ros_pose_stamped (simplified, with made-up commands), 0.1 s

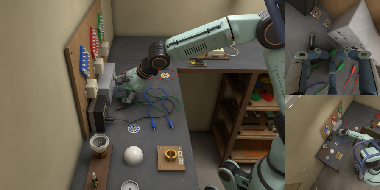R 569 272 877, 55 18 -82, 66 -69 29, 23, tips 0 -19 133, 17 10 132, -17 10 133. Base. Camera 11 797 1452, 52 -60 -60, -76 -65 0
pose: {position: {x: 0.5689, y: 0.2718, z: 0.8765}, orientation: {x: 0.870, y: 0.390, z: 0.300, w: 0.030}}
gripper: {position: 0.0235}
thumb: {thumb_x: 0.0000, thumb_y: -0.0191, thumb_z: 0.1329}
index: {index_x: 0.0174, index_y: 0.0100, index_z: 0.1324}
middle: {middle_x: -0.0175, middle_y: 0.0098, middle_z: 0.1328}
base: {forward: 0.0000, left: 0.0000, turn_left: 0.000}

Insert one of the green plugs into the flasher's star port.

pose: {position: {x: 0.5680, y: 0.2718, z: 0.8656}, orientation: {x: 0.870, y: 0.389, z: 0.302, w: 0.029}}
gripper: {position: 0.0165}
thumb: {thumb_x: 0.0000, thumb_y: -0.0151, thumb_z: 0.1329}
index: {index_x: 0.0134, index_y: 0.0080, index_z: 0.1324}
middle: {middle_x: -0.0125, middle_y: 0.0078, middle_z: 0.1328}
base: {forward: -0.0001, left: 0.0001, turn_left: 0.000}
